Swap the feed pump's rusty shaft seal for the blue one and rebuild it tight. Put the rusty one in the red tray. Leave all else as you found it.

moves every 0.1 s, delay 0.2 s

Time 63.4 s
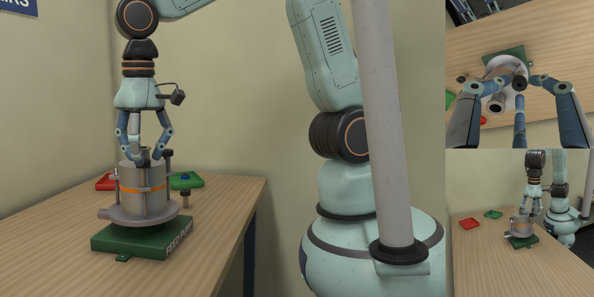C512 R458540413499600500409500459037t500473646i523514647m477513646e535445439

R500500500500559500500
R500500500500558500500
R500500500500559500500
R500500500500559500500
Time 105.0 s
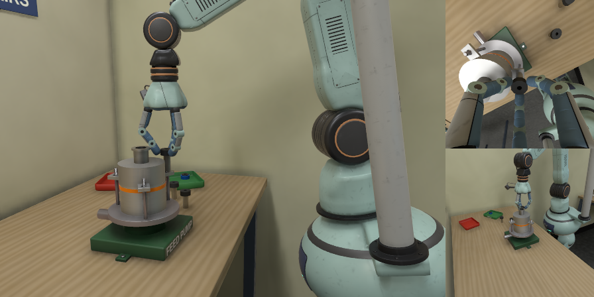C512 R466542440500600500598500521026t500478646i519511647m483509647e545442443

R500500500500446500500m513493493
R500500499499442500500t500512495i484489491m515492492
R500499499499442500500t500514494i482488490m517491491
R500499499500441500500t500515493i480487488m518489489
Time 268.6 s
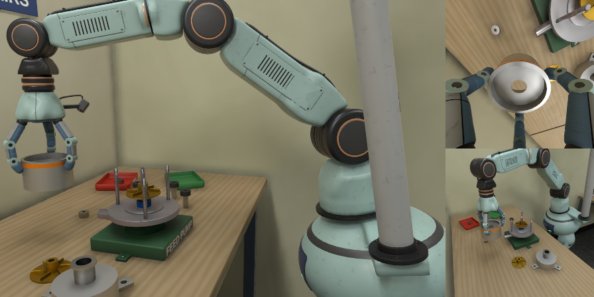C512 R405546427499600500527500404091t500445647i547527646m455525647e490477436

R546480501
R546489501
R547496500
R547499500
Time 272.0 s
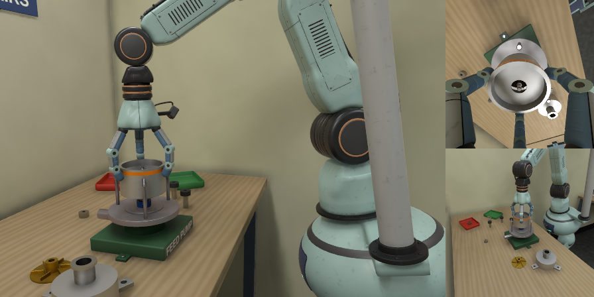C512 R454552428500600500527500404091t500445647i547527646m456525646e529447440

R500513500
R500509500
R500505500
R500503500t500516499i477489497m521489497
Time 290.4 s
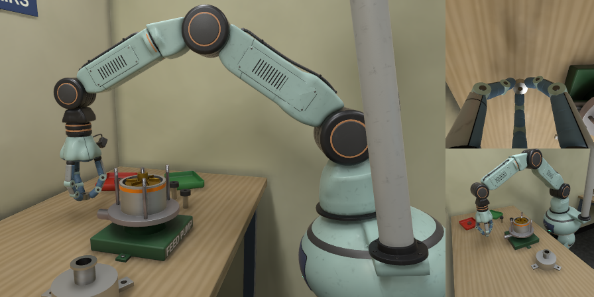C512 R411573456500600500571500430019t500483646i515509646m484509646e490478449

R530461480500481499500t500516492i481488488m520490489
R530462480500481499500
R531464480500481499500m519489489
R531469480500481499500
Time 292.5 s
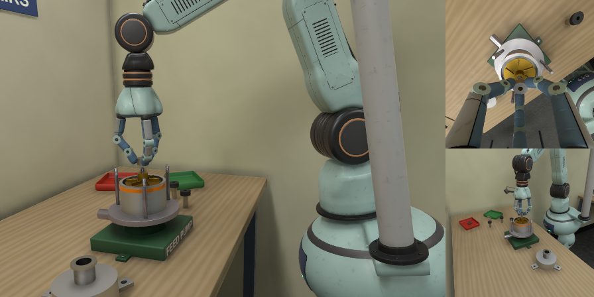C512 R454545428500600500600500501019t500484646i516509646m485509646e532446441

R500507501
R500508500
R500506500
R500504500
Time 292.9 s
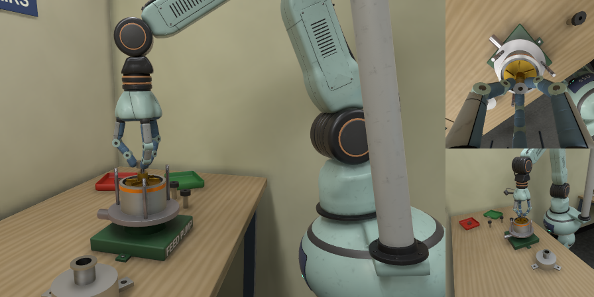C512 R454547428500600500600500501019t500484646i516509646m485509646e531446441

Rt500512495i484491491m515492492
Rt500513494i482489490m517491491
Rt500515493i480488488m519489489
hold
R500502500500502500500m519490489
R500502500500515500500
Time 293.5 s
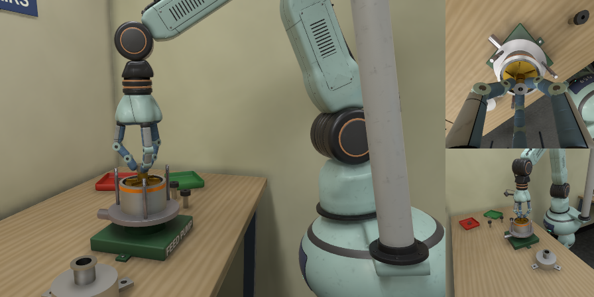C512 R454549428500600500600500501018t500484646i516509646m485509646e531446441

R500502500500529500500
R500502500500543500500
R500502500500554500500
R500502500500559500500
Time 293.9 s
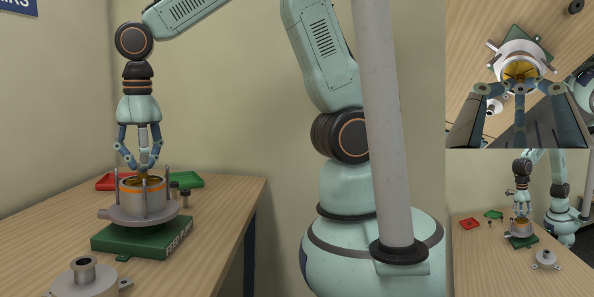C512 R454549428500600500598500479018t500484646i516509646m485509646e531446441

R500502500501559500500
R500502499501560500500
R500502499500561500500
R500502499499560500500i479490488m517489490
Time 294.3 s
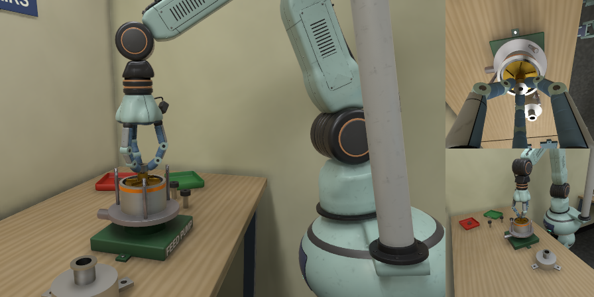C512 R454549429500600500550500413018t500484646i516508646m485509646e531446441

R500502499500560500500
R499502499500559500500
R499502499500560500500
R499502499500560500500
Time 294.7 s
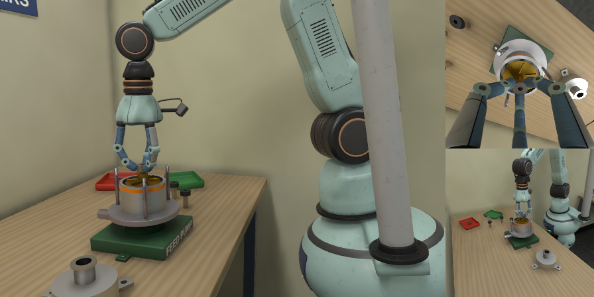C512 R454549429500600500463500407018t500484646i516508646m485508646e531446441

R499502499500560500500
R499502499500560500500
R498502499500561500500
R498502499500560501500
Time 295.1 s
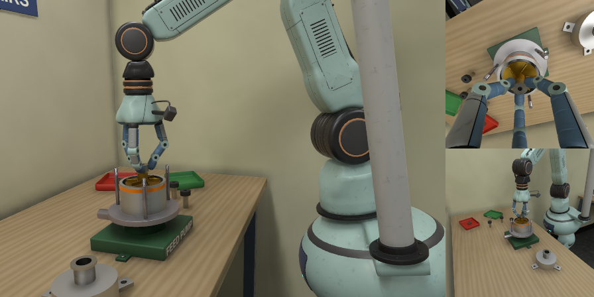C512 R454549429500600500405500470018t500483646i516508646m485508646e531446441

R498502499500559501500
R498502500500560500500t500516492i480491489m519492490
R498502500501560500500
R498502500501561500500
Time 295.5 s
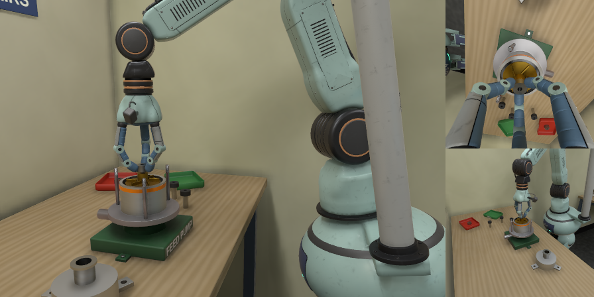C512 R454549428500600500417500556018t500483646i515508645m484507646e531446441

R498502500500559501500
R499502500500560501500
R499502501501560500500i481489489
R499502501501560500500
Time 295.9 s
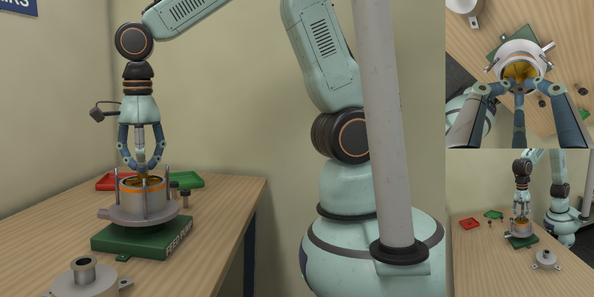C512 R454549428500600500492500600018t500484646i515509645m484508646e531446441

R499502501500559500500t500512494i485491492m515493492
R499502501500552500500t500504499i495497498m505497498
R499502501501543500500t500499500i501501500m499500500
R500502500501527500500t500497500i503502500m498501500
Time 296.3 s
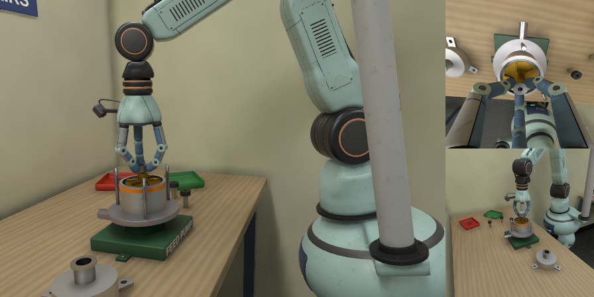C512 R454549428500600500572500569018t500484646i515509646m484508646e531446441

R500501500500510500500t500495500i504502500m496502500
R501496500500487500500t500492500i506503500m495503500
R501491500500467500500t500494500i504502500m496503500
R501493500500452500500t500497500
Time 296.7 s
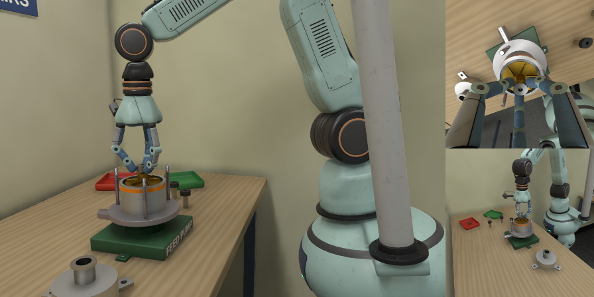C512 R454549428500600500594500534025t500480646i518511646m482510646e530446441

R500498500499445500500
R500500500499442500500
R500500500500440500500
R500500500500442500500
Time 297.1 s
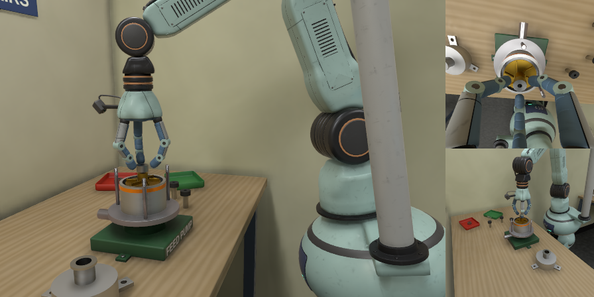C512 R454547428500600500554500584034t500475646i522513646m478512646e532446441

R500500500500442500500
R500500500500441500500
R500500500500441500500
R500500500500442499500
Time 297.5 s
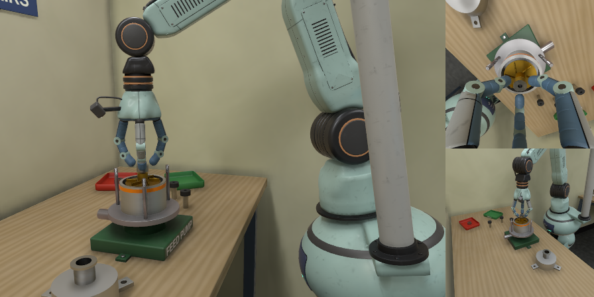C512 R454547428500600500468500595035t500475646i522513646m478513646e532446441

R500500500500441499500
R500500500499442500500
R500500500499441500500
R500500500500441500500
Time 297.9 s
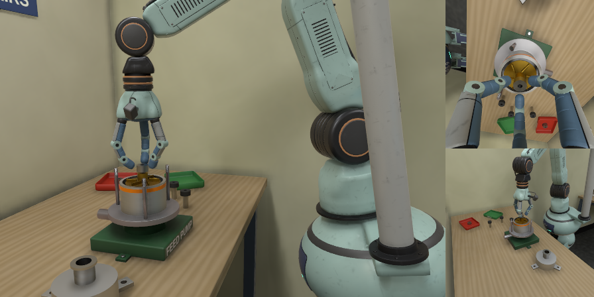C512 R454547428500600501406500535035t500475646i522513646m478513646e532446441

R500500500500441500500
R500500500500441500500
R500500500500441500500
R500500500500441500500
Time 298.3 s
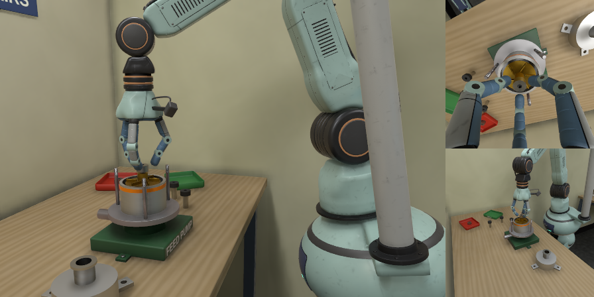C512 R454547428500600500414500448035t500475646i522513646m478513646e532446441

R500500500500441499500
R500500500500441500500
R500500500500440500500
R500500500500441500500
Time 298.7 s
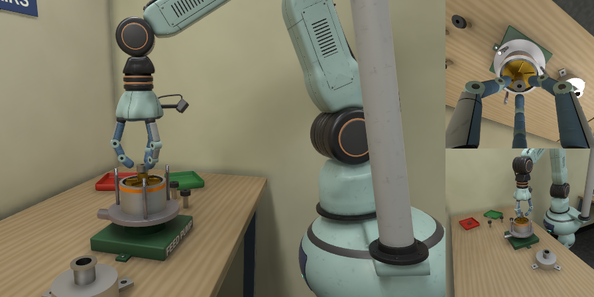C512 R454547428500600500486500401035t500475646i522513646m478513646e532446441

R500500500500441500500
R500500500500441500500
R500501500500443500500
R500503500500452500500
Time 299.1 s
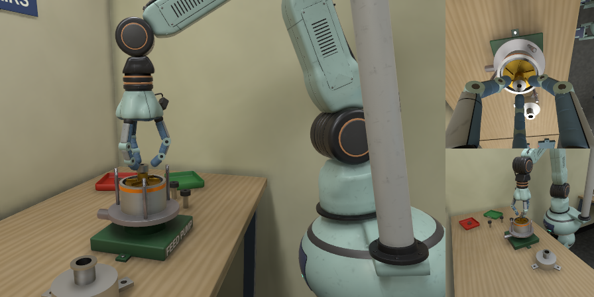C512 R454547428500600500569500428035t500475646i522513646m478513646e532446441

R500505500500464500500t500504500i497498500m504498500
R500505500500478500500
R500503500500490500500t500504500m504498500
Rt500504500i497498500m504498500
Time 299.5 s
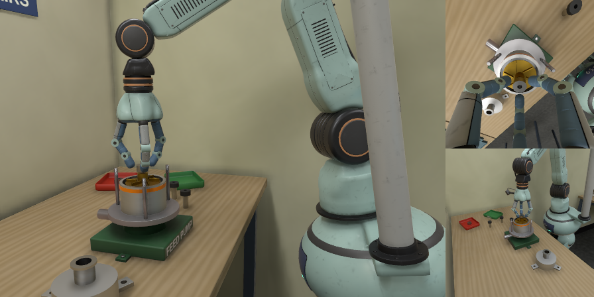C512 R454548428500600500600500492033t500476646i521512646m478512646e532446441

R500501500500499500500t500504500i497498500m504498500
Rt500504500i497498500m504498500
R500500500t500499500i499500500m504498500
R500500500499503500500t500503499i496498499m504497498
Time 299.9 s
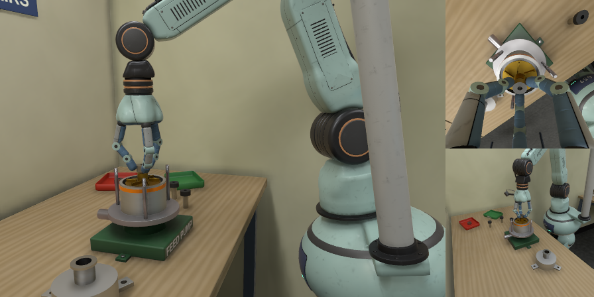C512 R454549428500600500600500501023t500481646i518510646m483510646e531446441

R500500500500515500500t500510495i488493494m512493493
R500500500500529500500t500512495i486492493m514492492
R500500500500544500500t500511495
R500500500500554500500i486493492m513491492
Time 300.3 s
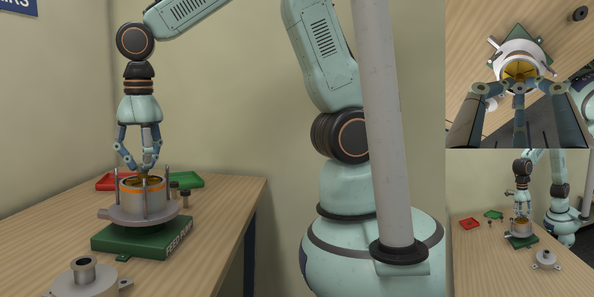C512 R454549428500600500600500492020t500482646i517509646m485509646e531446441

R500500500500558500500t500513494i484492491m515490491
R500500500500558500500t500515493i482491490m517489489
R500500500500558500500m518488489
R500499500500560500500i482490490
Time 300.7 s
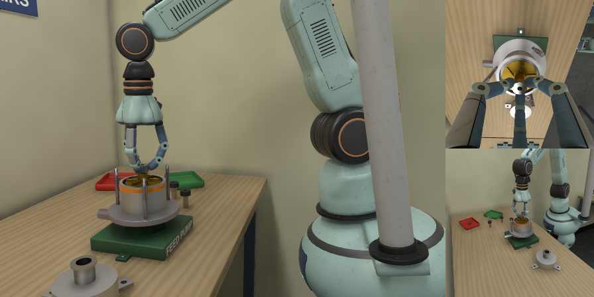C512 R454549428500600500566500425019t500482646i516509646m486509646e531446441

R501499500500560500500
R501500500500560500500
R500500500500559499500
R500500500500558499500
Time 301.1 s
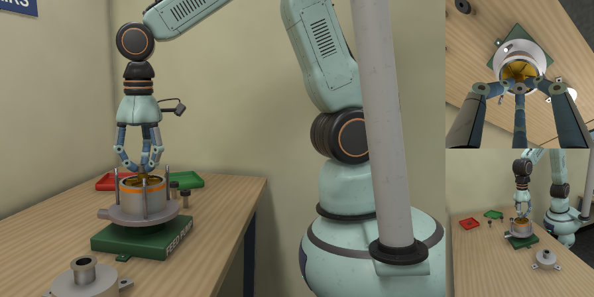C512 R454549428499600500484500401019t500483646i516509646m486509646e531446441

R501500500500559500500
R501499499501559500500
R500499499501559500500
R500500500500558500500
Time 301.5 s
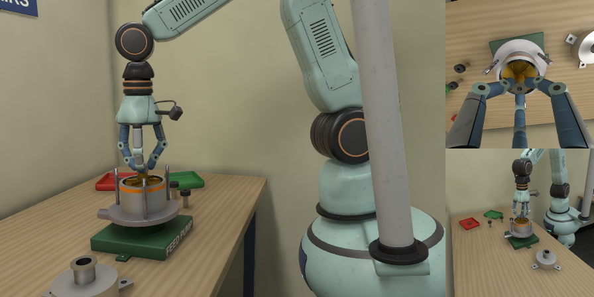C512 R454549428500600500413500451019t500483646i516509646m486509646e531446441

R501500500500559501500
R500500499500560500500
R500500499500560500500m518487488
R500499500500558500500
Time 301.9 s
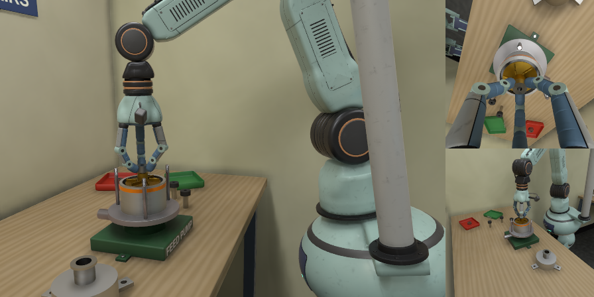C512 R454549428500600500407500536019t500483646i516509646m486509646e531446441

R500499499500559500500
R500500499501559500500
R500500499501558500500
R500500499500559501500
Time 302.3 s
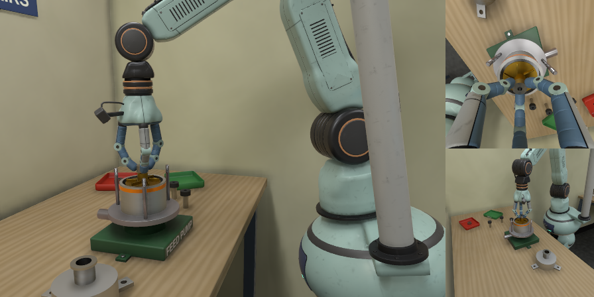C512 R454549428500600500471500596019t500483646i516509646m485509646e531446441

R500500500500560501500
R500500500500557500500t500511495i486492493m513490492
R500500499501551500500t500504498i495497498m505496498
R500499500501542500500t500499500i501501500m499501500
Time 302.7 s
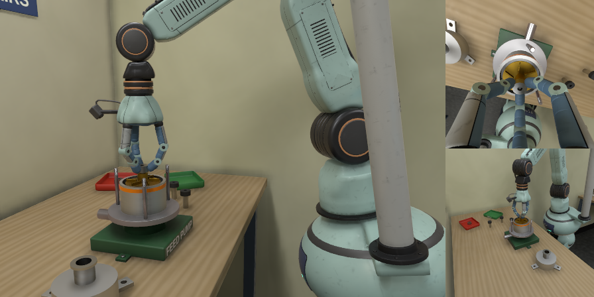C512 R454549428500600500556500583019t500483646i516509646m486509646e531446441

R500500500500526500500t500497500i502502500m497502500
R500500500t500496500i504503500m496502500
R500496500500486500500t500494500i505503500m493503500
R500493500500466500500i503502500m495502500
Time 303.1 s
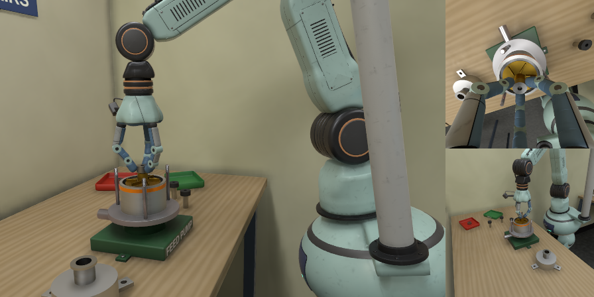C512 R454549428500600500594500535023t500481646i518510646m484511647e531446441

R500495500500453500500
R500498500500444500500
R500500500500442499500
R500500500500442499500
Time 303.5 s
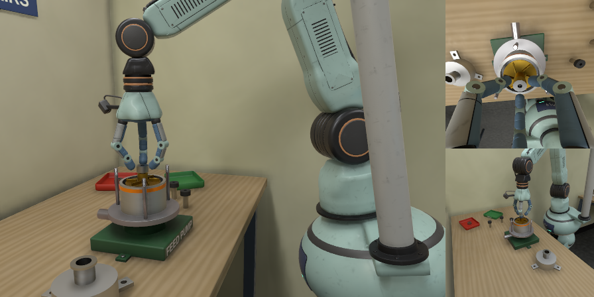C512 R454547428500600500571500571034t500475646i522513646m478513646e532446441

R500500500499442500500
R500500500499440500500
R500500500500441500500
R500500500500441500500
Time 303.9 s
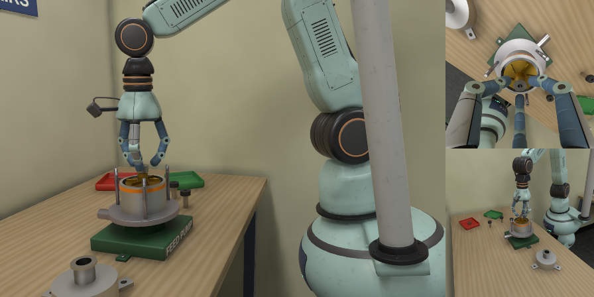C512 R454547428500600500490500599034t500475646i521513646m478513646e532446441

R500500500499442500500
R500500500499442499500
R500500500500441500500
R500500500500441500500
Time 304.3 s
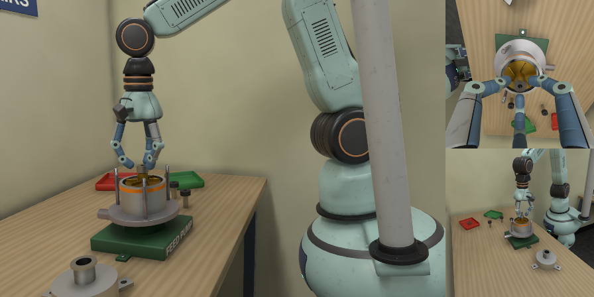C512 R454547428500600500416500554034t500475646i521513646m478513646e532446441

R500500500500441500500
R500500500500441500500
R500500500500441500500
R500500500500441500500
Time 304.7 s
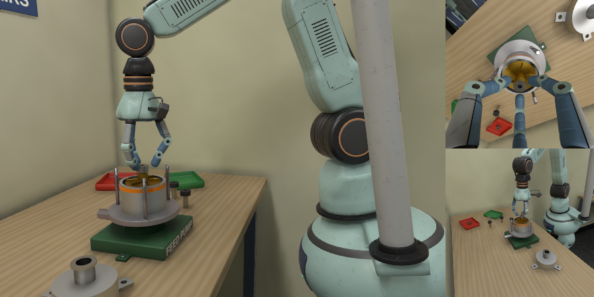C512 R454547428500600500405500468034t500475646i521513646m478513646e532446441

R500500500500441500500
R500500500500441500500
R500500500500442499500
R500500500500441499500
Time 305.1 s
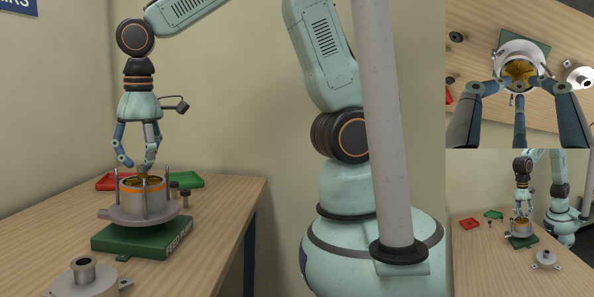C512 R454547428500600500466500406034t500475646i521513646m478513646e532446441

R500500500500441500500
R500500500499441500500
R500500500499440500500
R499501500500443500500
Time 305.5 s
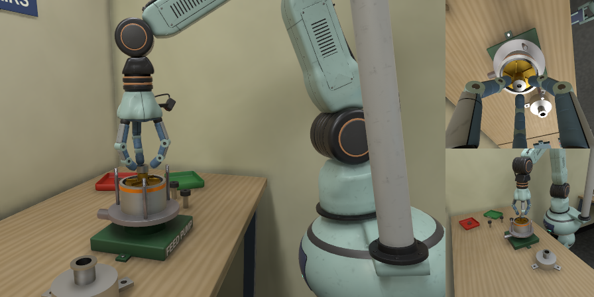C512 R454547428500600500551500414034t500475646i521513646m478513646e532446441

R500503500500451500500
R500505500500463500500t500504500i497498500m504498500
R500505500500478500500
R500503500500490500500t500504500i497498500m504497500
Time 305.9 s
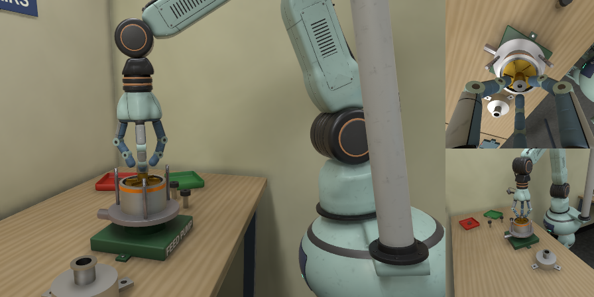C512 R454547428500600500598500480034t500475646i521513646m478513646e531446441

Rt500504500i497498500m504497500
Rt500504500i497498500m504497500
Rt500504500i497498500m504498500
Rt500499500i496498500m501500500
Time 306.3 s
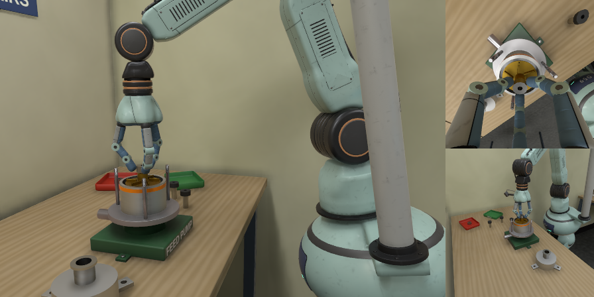C512 R454549428500600500600500501025t500480646i518511646m483510647e531446441

R501500500500502500500t500504498i496498498m505497497
R501500500500514500500t500510495i489493494m513493493
R500500500500529500500t500513494i487492492m515492492
R500500500500544500500i487493493
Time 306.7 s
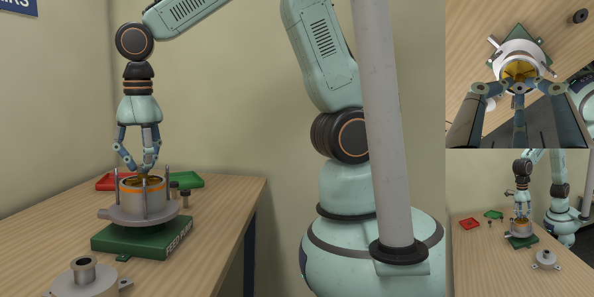C512 R454549428500600500600500497021t500481647i516509646m485509646e531446441

R500500500500554500500i486493492m514492492
R500500500500558500500
R501500500501558500500t500514494i484492491m516491491
R501500500501559500500t500515493i482491490m517490490
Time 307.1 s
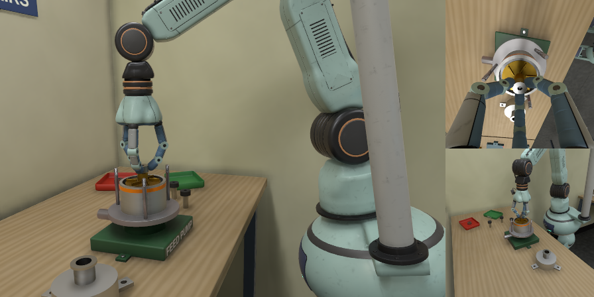C512 R454549428500600500574500433019t500482646i516508646m486508646e531446441

R501500500500559500500t500516492i482490489m519490489
R501500500500558500500
R501500500500559500500
R501500500500559500500
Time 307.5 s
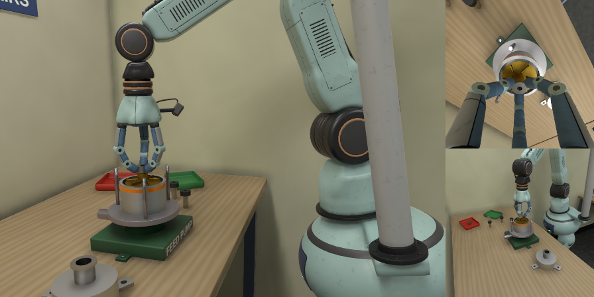C512 R454549428500600500495500400018t500482646i515509645m485507646e531446441

R501500499500559500500
R501500499500559500500
R501500499500559500500
R500499499500559500500
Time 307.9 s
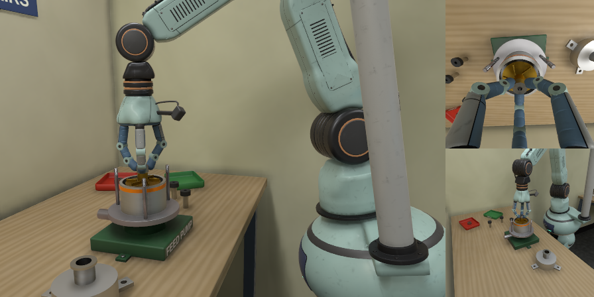C512 R454549428500600500419500441018t500482646i515509645m485508646e531446441

R500499499500558500500
R500500499500559500500
R500500499500559500500
R500499499500559500500
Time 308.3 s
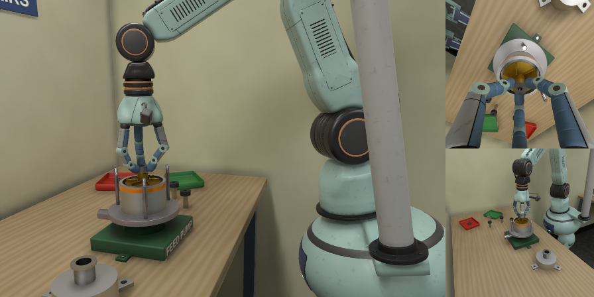C512 R454549428500600500404500526018t500483646i515509645m485508646e531446441

R500499499500559500500
R500500499500559500500
R500500499500559500500
R500499500501558500500t500515493i483488489
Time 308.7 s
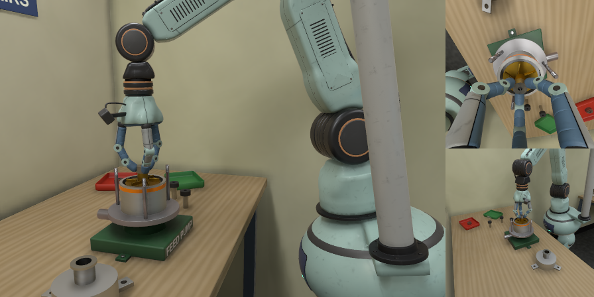C512 R454549428500600500460500592018t500483646i515509646m485508646e531446441

R500500500501559500500
R500500500500559501500
R500499500500558501500t500511495i486491492m514492492
R499500500500552500500t500504498i495497498m505497498
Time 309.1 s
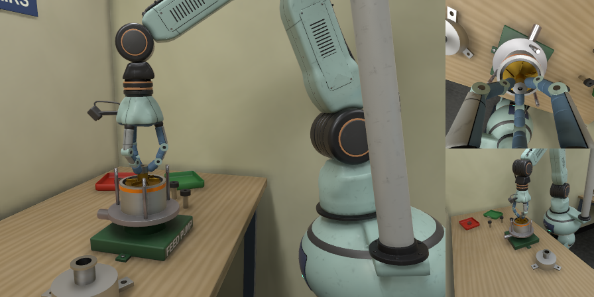C512 R454549428500600500546500589018t500483646i516509646m486508646e531446441

R499500500500543500500t500499500i501501500m499501500
R500500500501526500500t500497500i502502500m497501500
R500499500501509500500t500495500i504502500m496502500
R500496500500486500500t500494500i505503500m494503500
